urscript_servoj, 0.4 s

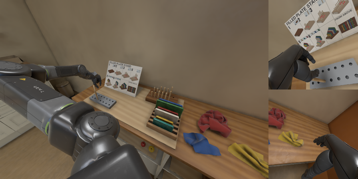R joints 111 49 -92 108 -106 79 -119, 501 -189 313, 0 0 -100, 100 0 0, 96, tips 15 -12 123, 21 106 124, 4 106 125, -13 107 122, -28 104 102. L joints 64 133 -91 88 118 -30 -10, 97 773 194, 5 4 -100, -72 -69 -6, 10, tips 15 -29 124, 15 -65 126, 7 -44 74, -10 -40 66, -21 -39 60. Torso joints 325. Base. Head 60 36. Camera 43 78 612, 40 70 -59, 86 -51 -2
servoj([1.9333, 0.8521, -1.6128, 1.8912, -1.8459, 1.3805, -2.0713]) # right
rq_move(0) # right
set_thumb([0.015, -0.012, 0.123]) # right
set_index([0.021, 0.106, 0.124]) # right
set_middle([0.004, 0.106, 0.125]) # right
set_ring([-0.013, 0.107, 0.122]) # right
set_little([-0.028, 0.104, 0.102]) # right
servoj([1.1115, 2.3239, -1.5947, 1.5390, 2.0555, -0.5165, -0.1785]) # left
rq_move(228) # left
set_thumb([0.015, -0.029, 0.124]) # left
set_index([0.015, -0.065, 0.126]) # left
set_middle([0.007, -0.044, 0.074]) # left
set_ring([-0.010, -0.040, 0.066]) # left
set_little([-0.021, -0.039, 0.060]) # left
set_torso([0.325])
set_base([0.000, 0.000, 0.0000])
set_head([1.0408, 0.6251])

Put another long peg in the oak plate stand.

servoj([1.9324, 0.8510, -1.6136, 1.8886, -1.8468, 1.3796, -2.0727]) # right
servoj([1.2893, 2.3225, -1.7165, 1.3992, 2.0903, -0.5725, -0.3625]) # left
set_ring([-0.010, -0.041, 0.065]) # left
set_base([0.000, 0.000, 0.0001])
